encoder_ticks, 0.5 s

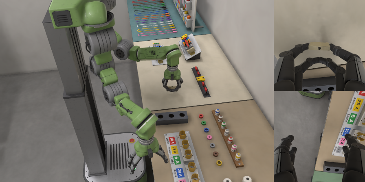R joints 69 -21 74 62 115 154 33, 221 -562 142, 0 0 -100, 98 22 0, 126, tips 18 -74 147, 18 74 147, -18 74 147, -18 -74 147. L joints -32 -13 53 65 131 133 -29, 425 -20 53, 0 0 -100, 98 -21 0, 44, tips 19 30 145, 18 -31 146, -18 -4 138, -18 4 138. Torso joints 761. Base. Camera 190 -1174 1057, 2 76 -65, 99 -8 -7
2834,1814,2888,2750,3354,3802,2425,126,18,-74,147,18,74,147,-18,74,147,-18,-74,147,1683,1905,2654,2785,3541,3559,1721,44,19,30,145,18,-31,146,-18,-4,138,-18,4,138,761,0,0,2048

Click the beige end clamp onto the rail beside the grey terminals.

2834,1821,2867,2765,3354,3802,2425,126,18,-74,147,18,74,147,-18,74,147,-18,-74,147,1822,1769,2832,2801,3453,3681,1530,29,18,-20,116,18,35,95,-18,34,105,-18,-34,105,765,0,0,2048
